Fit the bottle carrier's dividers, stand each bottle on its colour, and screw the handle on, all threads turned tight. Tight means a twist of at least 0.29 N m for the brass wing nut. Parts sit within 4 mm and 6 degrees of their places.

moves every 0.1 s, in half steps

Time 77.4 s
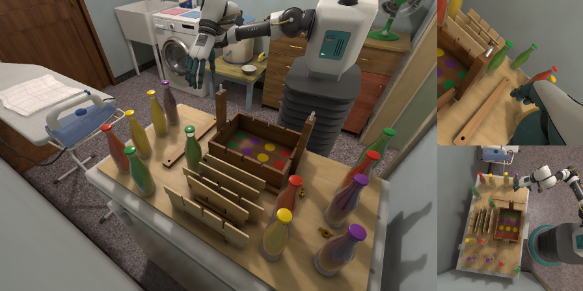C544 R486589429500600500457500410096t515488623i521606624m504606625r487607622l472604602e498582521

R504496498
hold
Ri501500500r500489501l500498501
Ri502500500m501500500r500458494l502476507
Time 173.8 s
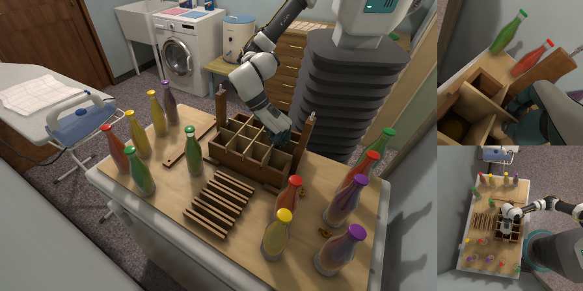C544 R541616372504600494585494448000t515540623i523553625m506553625r490543556l478542551e531585461

hold
hold
hold
R504506498
R504514498
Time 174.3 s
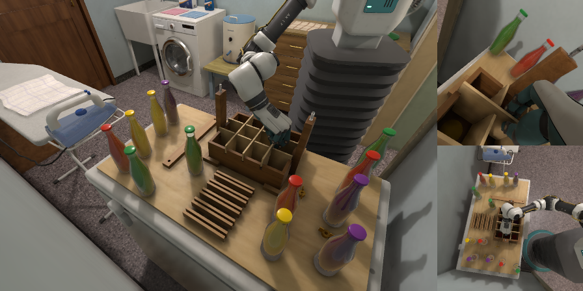C544 R541616372504600494585494448000t515540623i523553625m506553625r490543556l478542551e531585461

R504518500
R504516500
hold
hold
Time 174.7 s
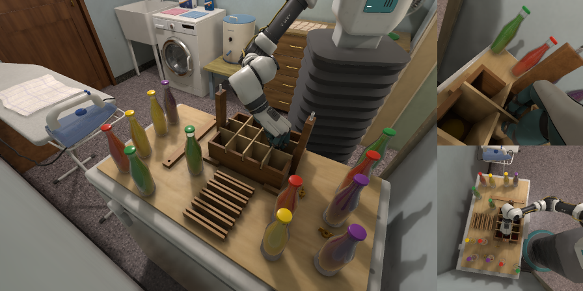C544 R541619372504600494585494448000t515540623i523553625m506553625r490543556l478542551e533586461

R502504499t503528486i497484492m498484490
R502500499t501510497i499495498m499494497
Rt500499500i500501500m500501500
R502498499t500497500i500503500m500503500
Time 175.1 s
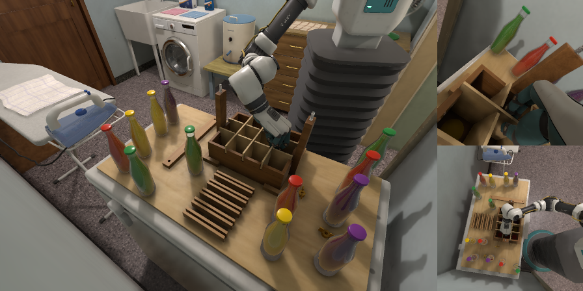C544 R541618372504600494585494448001t515538624i523554625m506554625r490543556l478542551e532586461

R503486501t500496500i500505500m500505500
R502470499501502502500t500492500i500509500m500510500r500498504l500499501
R491448495501506502500i501507500m500508500l501498505
R475432494503512501500t500494501i501507500m500507500r500498507l500499504
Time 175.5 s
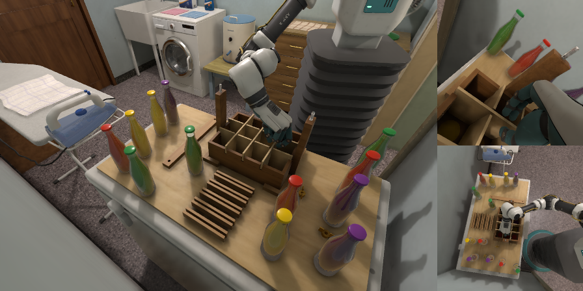C544 R539612372503600495584495446017t515530624i523562625m507563625r490541559l479540554e530584461

R453426489504524500500t500489501i501512500m500512500l500499503
R435430484504534500500r500500504l500500502
R425440482504538500500r500500502
R423442481506538499500r500500502l500500502
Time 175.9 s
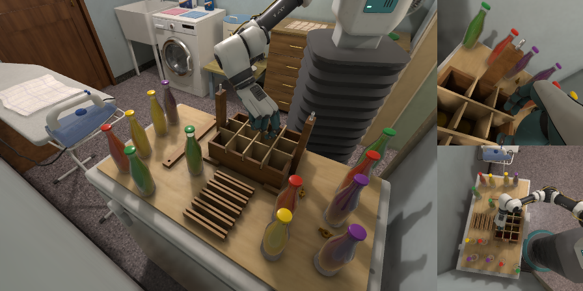C544 R525599369502600498569497427037t514521625i524573625m506574625r490541564l478540557e519573461

R422446484506538499500r500500502
R421448486504538500500l500500502
R416452491504540500500
R414454496504538500500
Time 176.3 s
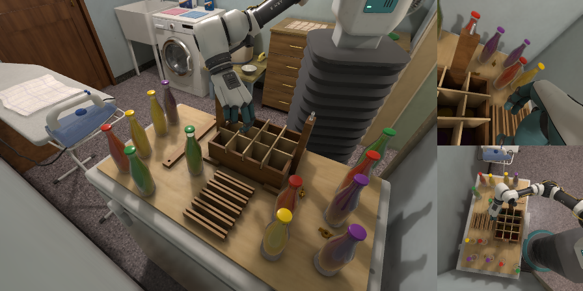C544 R508589366503600501546499411039t514520625i524574625m506574625r490541566l478540559e513564461

R411456500504538503500
R407458504504538503500l501499501
R404462508504538503500
R401464511504538503500
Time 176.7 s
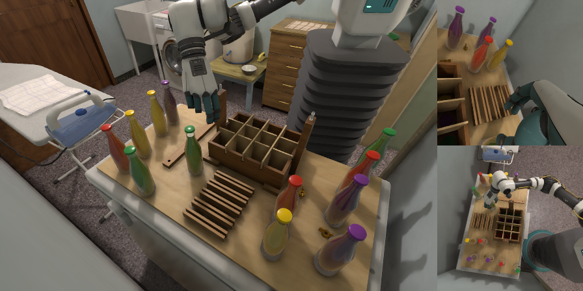C544 R488581367502600503521502402039t514520625i524574625m506574625r490541566l479539560e508556460

R400466514504540503500
R400468518504540503500
R400474523502538504500
R401480524502538504500
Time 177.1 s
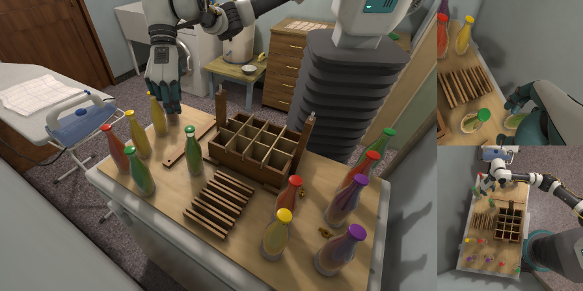C544 R467576371502600504493504400039t514520625i524574625m506574625r490541566l479539560e507551458

R403488528501538502500
R410498529499538503500
R412506533499540503500
R415514536497540504500
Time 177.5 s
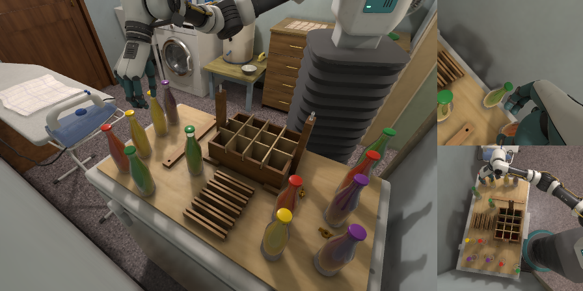C544 R447576377503600503466504406039t514520625i524574625m506574625r490541566l479539560e506549455

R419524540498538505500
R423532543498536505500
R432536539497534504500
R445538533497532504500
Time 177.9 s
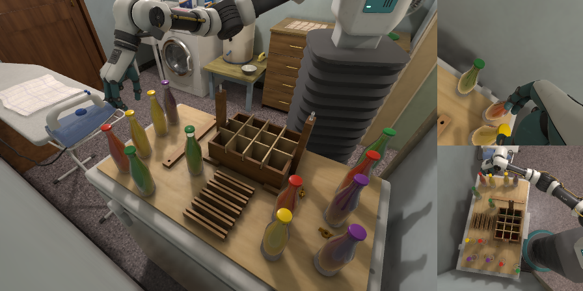C544 R431583385502600501443501418039t514520625i524574625m506574625r490541566l479539560e506549454

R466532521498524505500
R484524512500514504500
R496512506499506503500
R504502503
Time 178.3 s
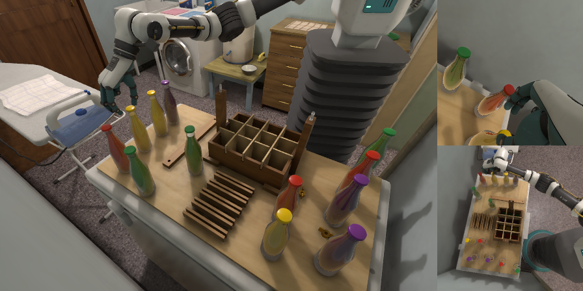C544 R427588387500600500436500423039t514520625i524574625m506574625r490541566l479539560e507550453

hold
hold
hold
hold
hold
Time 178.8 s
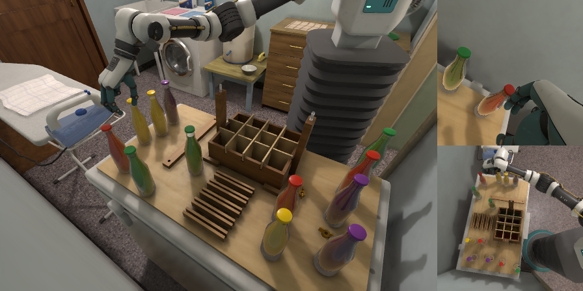C544 R427588387500600500436499423039t514520625i524574625m506574625r490541566l479539560e507551454

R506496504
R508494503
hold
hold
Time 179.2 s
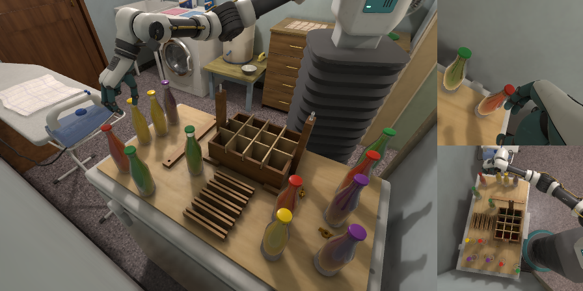C544 R428588387500600500436499423039t514520625i524574625m506574625r490541566l479539560e507551455

hold
R504484503500504500500
R501472506500508500500
R498462514503516501500
R496460524503524501500
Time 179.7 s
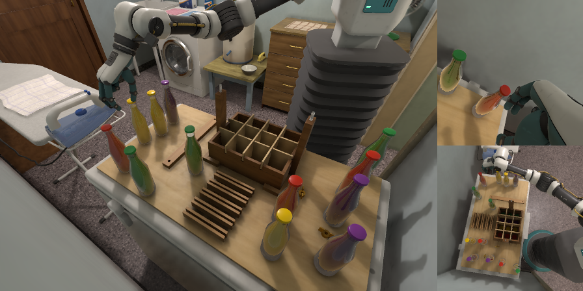C544 R427585388500600500433500426039t514520625i524574625m506574625r490541566l479539560e506550455

R494464529503532501500
R493474532503536501500
R497484530504538500500
R497490530502538499500
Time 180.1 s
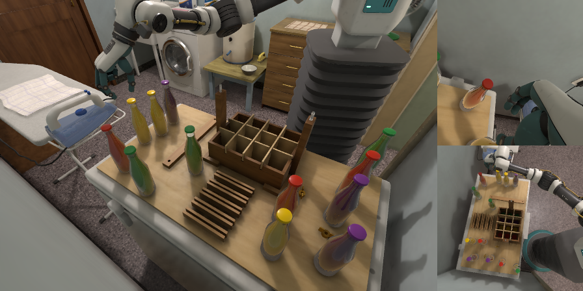C544 R425579394499600502416501446039t514520625i524574625m506574625r490541566l479539560e505548458

R498498529502538499500
R499502531500536500500
R503508530500536500500
R501512530498536501500
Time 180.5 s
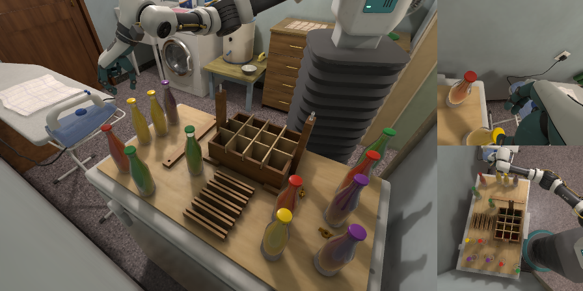C544 R424580400501600503405501470039t514520625i524574625m506574625r490541566l479539560e505549461

R504522527496534502500
R505528524496530502500
R504530518498520501500
R504526509500510500500
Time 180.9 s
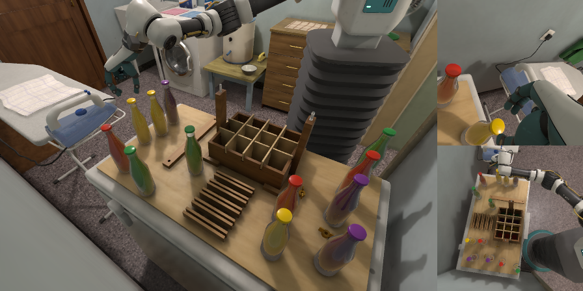C544 R424586405500600500400500490039t514520625i524574625m506574625r490541566l479539560e506551464

R504516505500504500500
hold
hold
hold
R504508500
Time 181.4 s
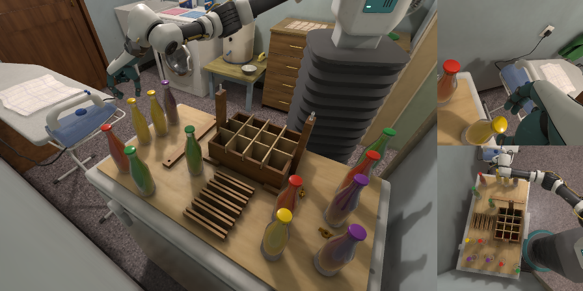C544 R424588405500600500400500492039t514520625i524574625m506574625r490541566l479539560e506552464

R504520498
R504528498
R504524500t501506500i500496500m500495500
R505518502
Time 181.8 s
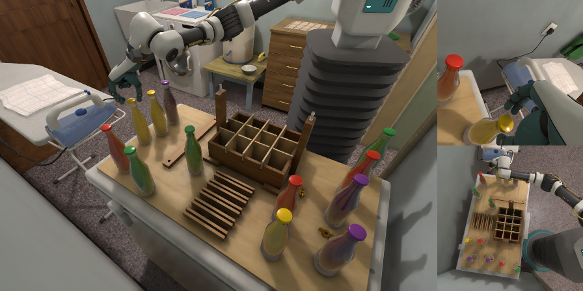C544 R424593404500600500400500492037t515521625i524573625m506573625r490541566l479539560e507555463

R504508503i500496500m500495500
Rt500505500i500496500m500495500
Rt500504500i500496500m500495500
Rt499500500i500496500m500495500
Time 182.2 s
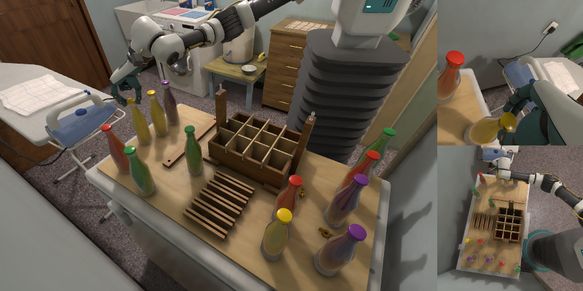C544 R424595405500600500400500492025t515527625i524568625m506567625r490541566l479539560e508555463

Rt500499500i500496500m500499500
Ri500496500m500501500
Ri500496500
Ri500495500m500501500
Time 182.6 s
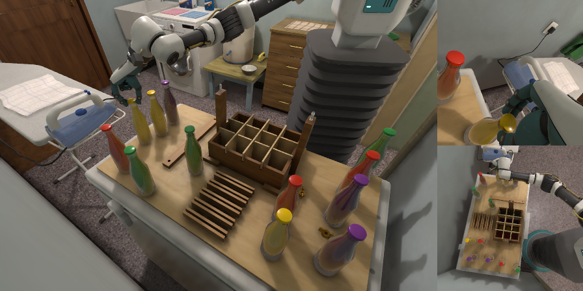C544 R424595405500600500400500492025t515525625i524564625m507566625r490541566l479539560e508555463

Rt500505499i500499500m500498500
Rt501512497i499498499m500495498r500500498l500500498
Rt501517496i499496498m500493498r500500497
Ri499493497l501500497
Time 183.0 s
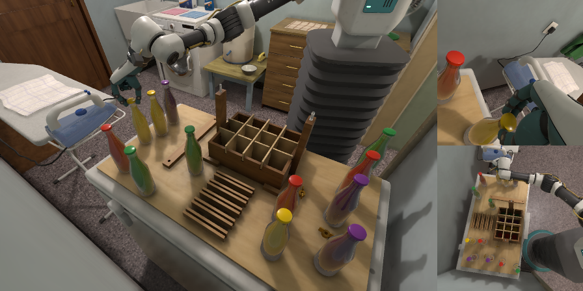C544 R424595405500600500400500492021t515528624i524564625m507565625r490541564l479539558e508555463

R504488500t501513497m499494498r500500497l501501497
R505476502t501511497r500500497
R506458495498494501500t502513496i499493498m499493497l500500498
R509442487498486501500t502515496i498492498r500500497l500500498
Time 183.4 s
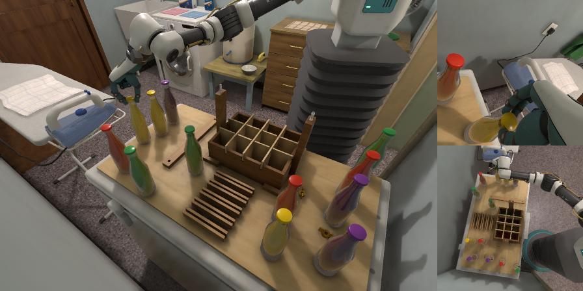C544 R424593404500600500400500492020t515529624i524563625m506564625r490541561l479540555e507554464

R515432475500474500500t502517495i498491498m500492497l500500498
R519426465500466500500r500500497l500501498
R522430458500462500500i499490497r499501498l500501498
R522436457500460500500
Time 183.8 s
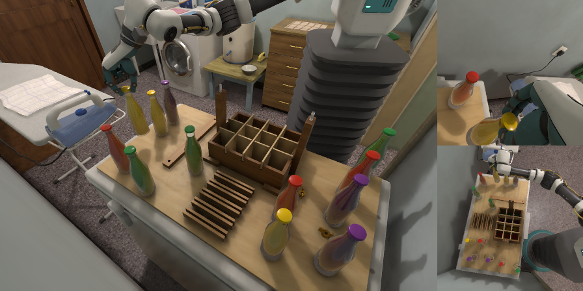C544 R427579397500600500405500469019t515529624i524562625m506564625r490541558l479540553e505549463

R525440455500460500500
R529442453498460501500t501517495i498491497r500501499l500501499
R534444451498460501500
R540444448500458500500
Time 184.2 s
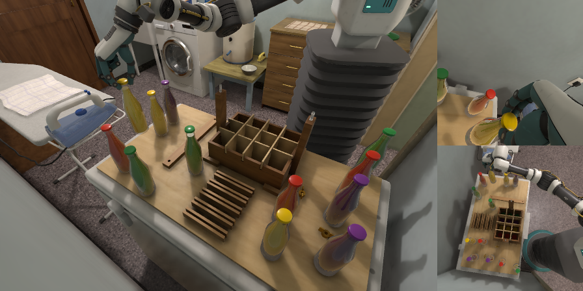C544 R432568387500600500417500444019t515529624i524562625m506564625r490542557l478541552e506548456

R546446447500458500500r500501499
R551448445500460500500
R557452442500460500500
R562454440500460500500
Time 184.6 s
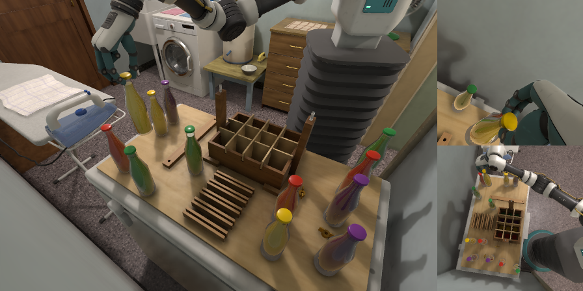C544 R441559375500600500437500422019t515529624i524562625m506564625r490542556l478542551e508546444

R567456440500460500500
R572456437499458498500
R574458441499460498500
R576462446498460501500
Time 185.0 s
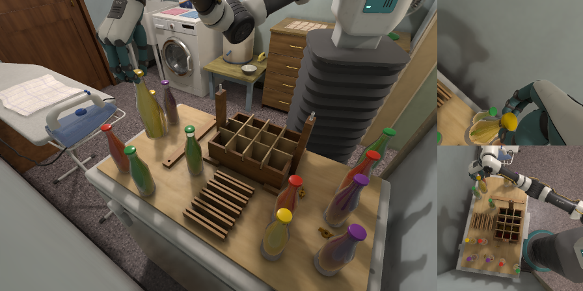C544 R455551362501600500462501407019t515529624i524562625m506564625r490543556l478542551e512544431

R576468455498460501500
R577474466500458500500
R575480476500458500500
R575486485500460500500
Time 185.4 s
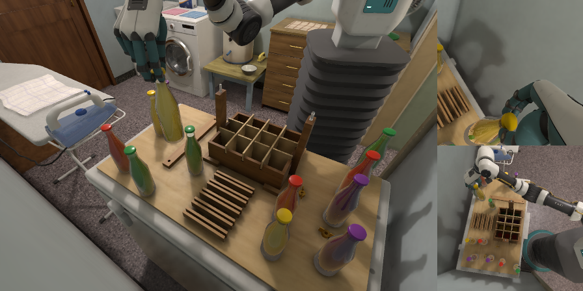C544 R469547354500600500491500400019t515529624i524562625m506564625r490543556l478542551e516544425

R574492492499460498500
R572494499499460498500
R574498507499458498500
R575502513500460500500
